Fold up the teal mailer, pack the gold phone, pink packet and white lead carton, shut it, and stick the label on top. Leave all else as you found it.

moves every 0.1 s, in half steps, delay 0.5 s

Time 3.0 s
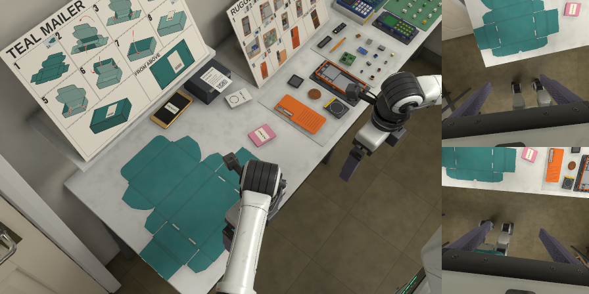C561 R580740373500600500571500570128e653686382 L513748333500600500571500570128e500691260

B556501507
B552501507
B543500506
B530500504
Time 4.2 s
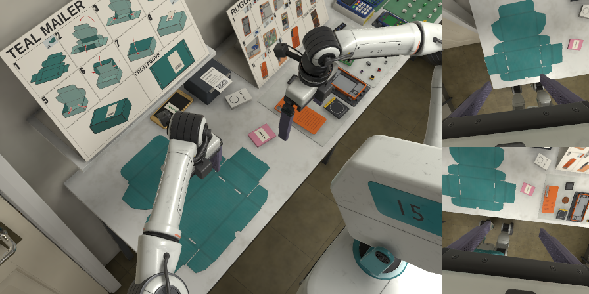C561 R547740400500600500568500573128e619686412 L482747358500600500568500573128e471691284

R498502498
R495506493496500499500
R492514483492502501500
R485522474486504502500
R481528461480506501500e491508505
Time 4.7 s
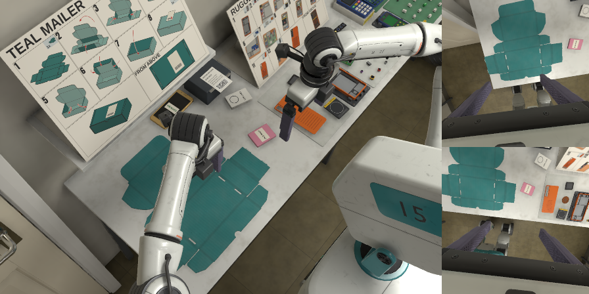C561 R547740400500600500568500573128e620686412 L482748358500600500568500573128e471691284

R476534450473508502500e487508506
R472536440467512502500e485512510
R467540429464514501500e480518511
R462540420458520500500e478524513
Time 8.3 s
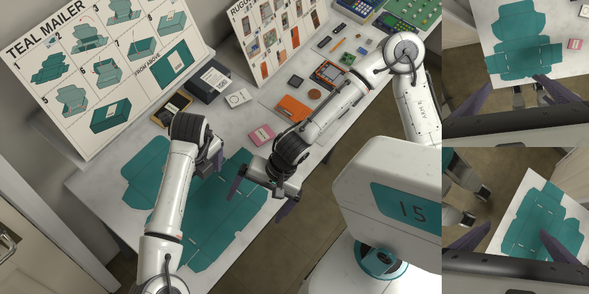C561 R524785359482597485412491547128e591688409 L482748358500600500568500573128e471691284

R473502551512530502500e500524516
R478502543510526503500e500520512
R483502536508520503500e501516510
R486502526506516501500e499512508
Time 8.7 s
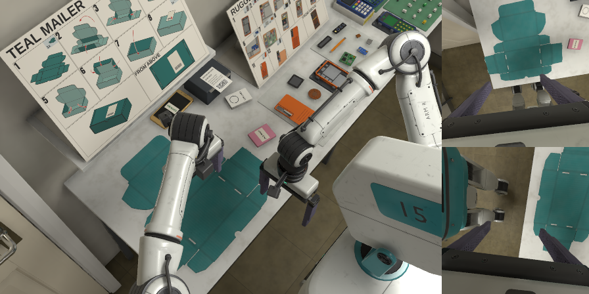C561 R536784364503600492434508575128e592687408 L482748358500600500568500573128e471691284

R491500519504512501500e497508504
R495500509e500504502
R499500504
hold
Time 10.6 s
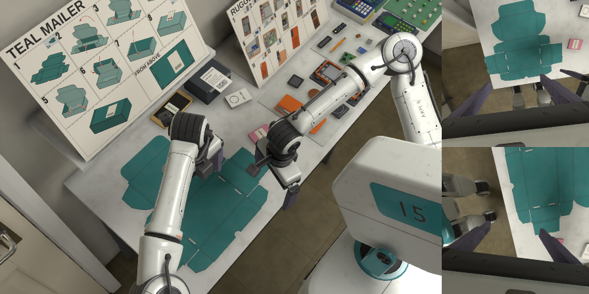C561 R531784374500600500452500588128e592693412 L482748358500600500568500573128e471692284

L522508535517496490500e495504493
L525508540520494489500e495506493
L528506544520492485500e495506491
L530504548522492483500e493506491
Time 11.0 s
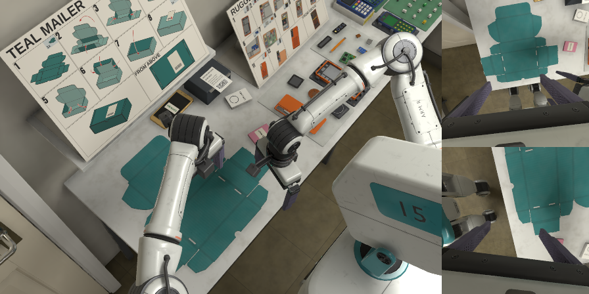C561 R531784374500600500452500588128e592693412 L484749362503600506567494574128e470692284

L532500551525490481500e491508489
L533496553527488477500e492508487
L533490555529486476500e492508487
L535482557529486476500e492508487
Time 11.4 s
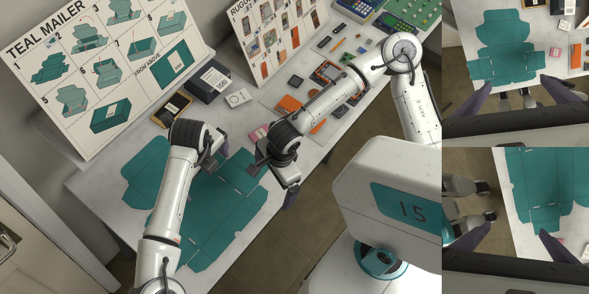C561 R531784374500600500452500588128e592693412 L490751371513597521562476575128e469693283

L533476557532484472500e491508489
L529470558532482470500e490510485
L523462556533480468500e490512487
L519456553533478466500e490512485
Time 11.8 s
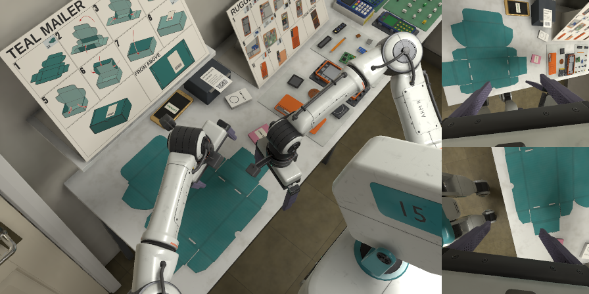C561 R531784374500600500452500588128e592693412 L496750381523589538551455573128e468694280

L511450550533476462500e490512485
L502442547536476460500e490512485
L490438541536474460500
L481434534532470458500
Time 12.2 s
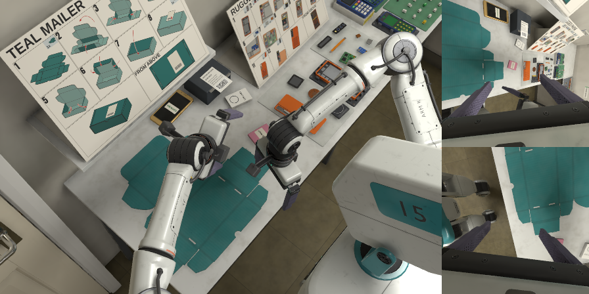C561 R531784374500600500452500588128e592693412 L503743395535569564527428564128e466696278

L475428521529468447500
L471424504522464426500
L474430486508462406500
L485448474494468396500
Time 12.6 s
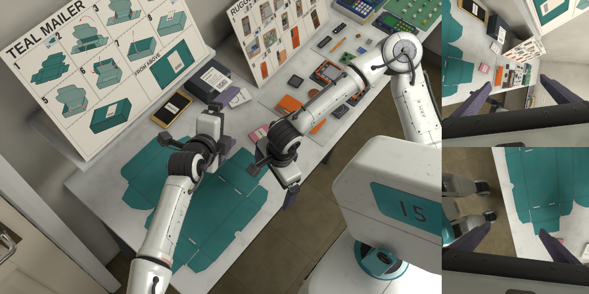C561 R531784374500600500452500588128e592692412 L504733404537543582497412548128e464699274

L494470467486474393500
L495488465482474393500
L489498464480472394500
L478502469484470395500
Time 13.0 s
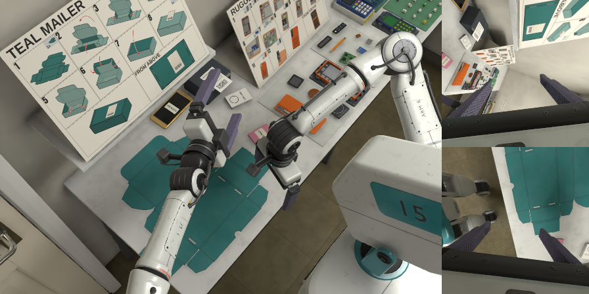C561 R531784374500600500452501588128e592692412 L498718407526512596446420525128e464697269

L457502474488462393500e507490477
L434500481494454394500e506490485
L417500485500448395500e501498492
L403506483504442394500
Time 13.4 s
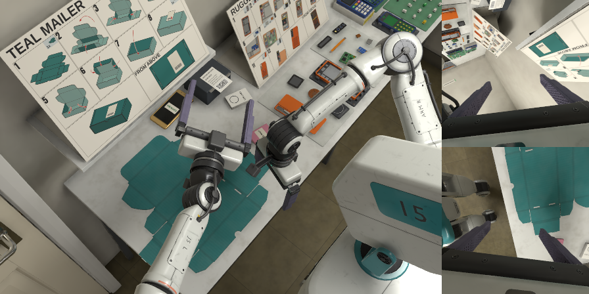C561 R531784374500600499452501588128e592692412 L496712399511507599402487512128e466691262

L400518477504438396500
L410532466503438400500
L427548458503438404500e489518507
L442566454500438407500e488520511
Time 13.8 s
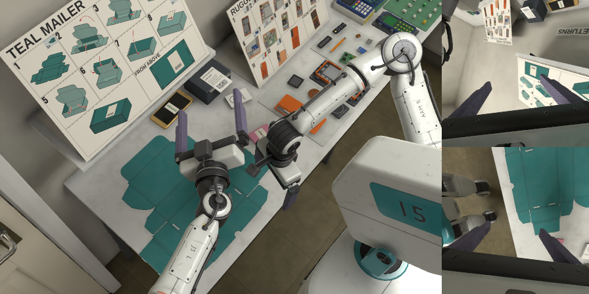C561 R531784374500600500452500588128e592693412 L486712394489513598424562483128e467690258

L452584453496438411500e492518517
L464600453492436412500
L474614452487432418500
L482618453484432423500e493516535
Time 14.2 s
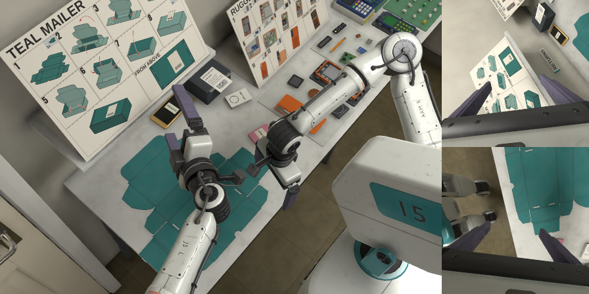C561 R531784374500600500452500588128e592693412 L465717388461531587502595467128e465693259

L490618456483434431500e495516538
L498610457482434441500e495518538
L506598458481438449500e495520538
L511584461482442455500e498518532
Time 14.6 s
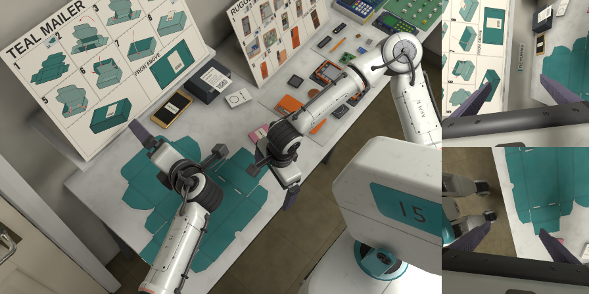C561 R531784374500600500452500588128e592693412 L456737377456563564572567484128e463698263

L515572464481448461500e498518530
L517560466482454467500e498518528
L520550472483458474500e499516524
L519540476485464478500e499516520
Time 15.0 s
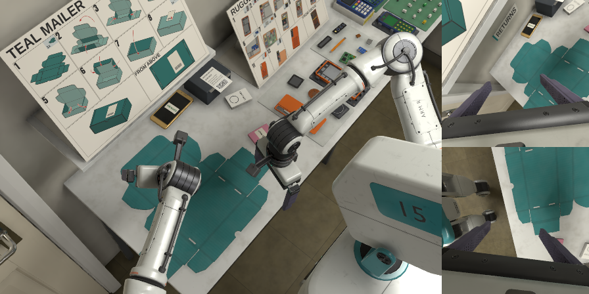C561 R531784374500600500452500588128e592692412 L455764367471591531594520527128e462702271

L517532480486470482500e500512516
L514524484490476487500e500508512
L512518487491482489500
L509510493493488493500
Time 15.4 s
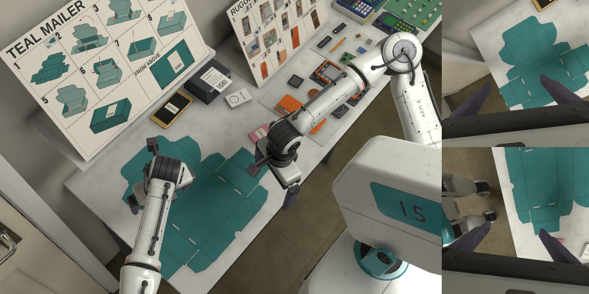C561 R531784374500600500452500588128e592693412 L458776360487598513583504555128e462706277

L503506496496492497500
hold
hold
R496504497502500500460 L499504504502502498460
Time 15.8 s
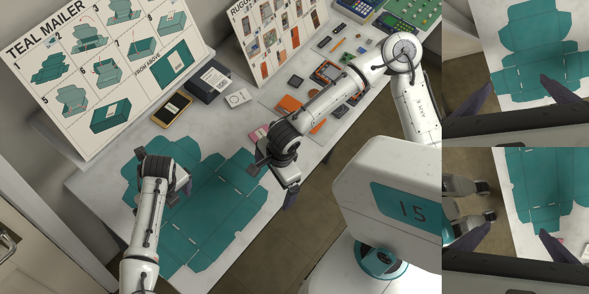C561 R531784374500600500452500588128e592693412 L461783356497600502570500572128e461708280

R480524485502492502460 L496524528504502499460
R460548470504482503460 L493546554506500499460
R448558465504476503460 L491556567506500499464
R448558465503476504462 L491558569506500501500
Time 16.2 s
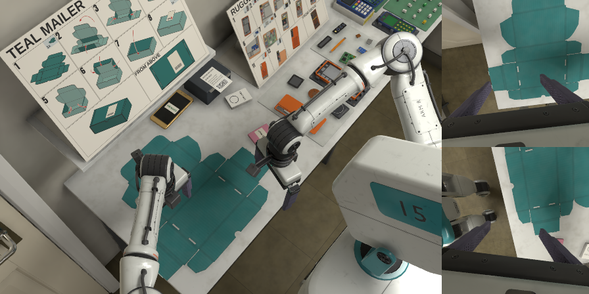C561 R531784374500600500452500588128e592693412 L462784355500600500566500575128e462708281

R450558465503478504500 L495556568506500501500
R450558465503478504500e436530467 L499556568e526536564
R448558465503476504500e438530463 L497554568496500501500
R452552467503478504500 L498550562490500503500
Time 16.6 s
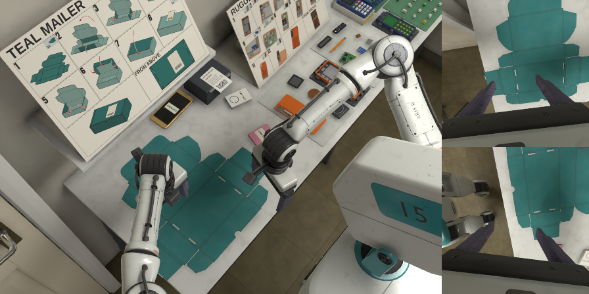C561 R525791370499600502445498583087e581696409 L461791363501600503566497575083e462714288

R472532480502488502500 L501530538
R491510493502496502500
L498498500
hold
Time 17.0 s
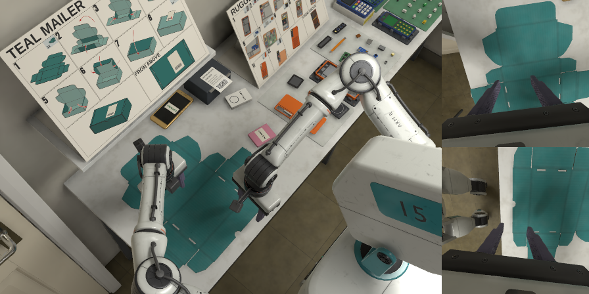C561 R514804362496600504431495572060e566703402 L460803378501600505566496575079e469723304

hold
hold
hold
R500500502
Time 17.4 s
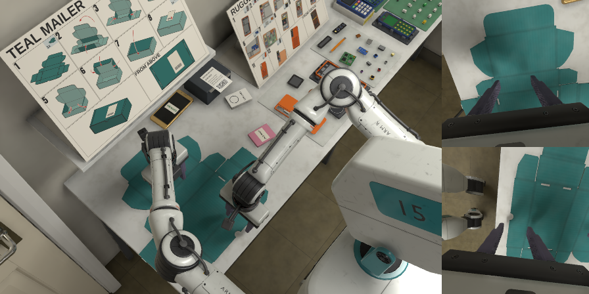C561 R509809359495600505425492566060e562706399 L460808384501600500566499575079e474727311

hold
hold
hold
R502520500 L502526500
R504538503 L506552501
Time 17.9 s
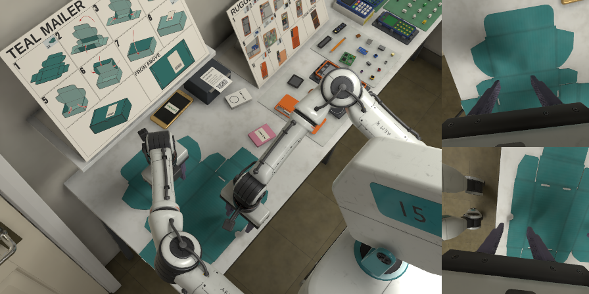C561 R509809359494600505426492566060e562706400 L460808384500600501566499575079e474727311

R502540502 L506552501
R496530501 L502534502
R498520502 L498520502
R497512504 L500514500
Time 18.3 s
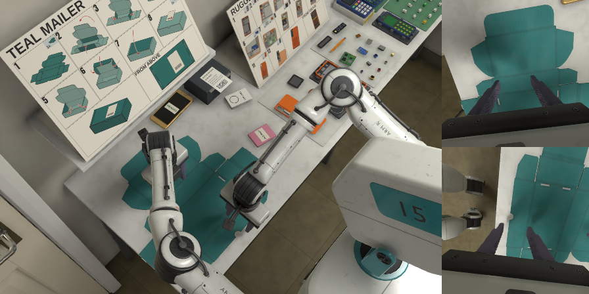C561 R509811359494600505426492566060e562707400 L460810384500600501566499575079e474728311

L500508500
hold
hold
hold
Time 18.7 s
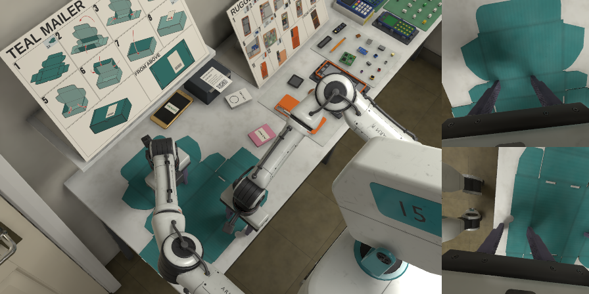C561 R509818359494600505425492566060e560712400 L461819384500600500566499575079e475733313

R497506510
R494510517
R492506517
R487506518
R490500513
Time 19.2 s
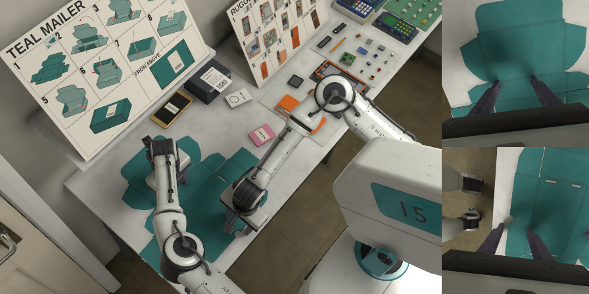C561 R509818360494600505426492566060e560712400 L461819384500600500566500575079e476734313

R493492509e501488496
R496484503e503482496
R496476503e504482499
R494466503e508480501 L500506498500502498500
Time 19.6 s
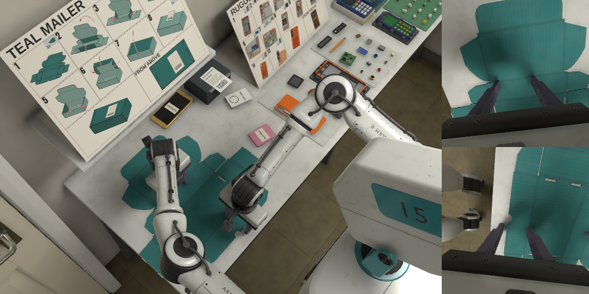C561 R508819362495600504426494567061e561713401 L461819384500600500566500575079e476734313

R491458505e510478501
R489448509e514474502
R484440512e516472502
R482438516e516474502
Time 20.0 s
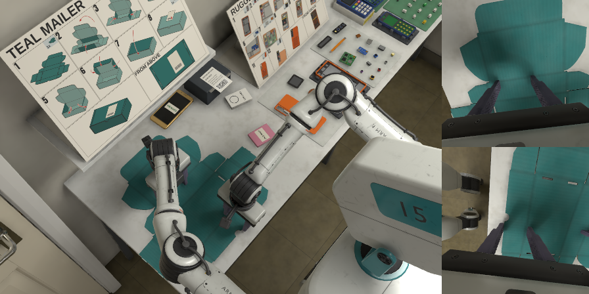C561 R508817363495600505425493566061e561711401 L461819385500600500566500575079e476733313

R477438519e512478502
R472438525e508480499
R468438528e506484497
R464444531e501490494
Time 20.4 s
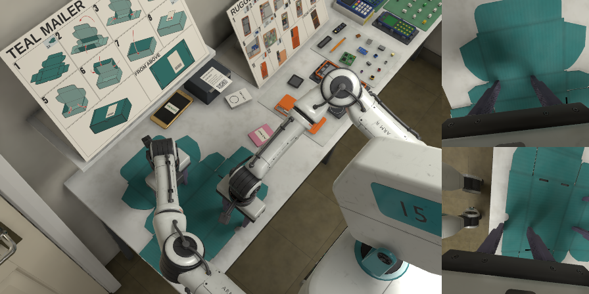C561 R506807364494600505426492566060e564706401 L461819384500600500567500575079e476734313

R468454530500500500460e499492494
R489472509500500500460
R514490484500504502460
R536506456496526512500
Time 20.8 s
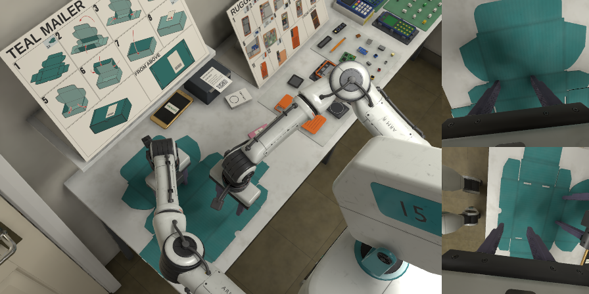C561 R500792369494600505426492566060e566701401 L461819384500600500567500574079e476733313

R549516436491548523460
R552522428488558529476e536454499
R550524430488560529500
R535536436488558527500
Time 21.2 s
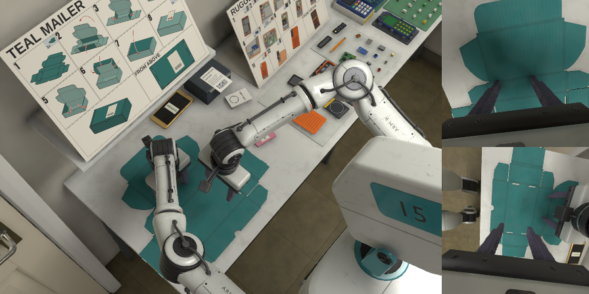C561 R497785372494600505426492567057e567699400 L461819384500600500567500574079e476734313

R522550442489554525500
R511562451489552523500e447530475
R500570458487554524500e434584499
R490578468486558526500e428606496
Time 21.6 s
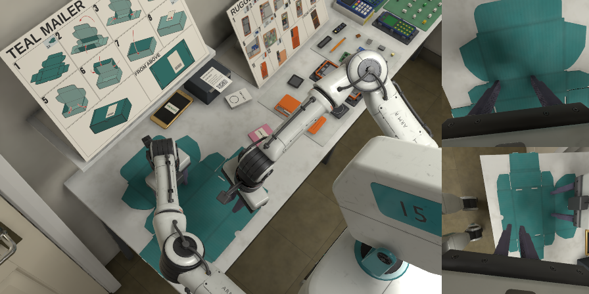C561 R507788359478597504455486588020e574690400 L461819384500600500567500574079e476734313

R488584482488560529500
R491574491490552527500
R494540497494530517500
hold
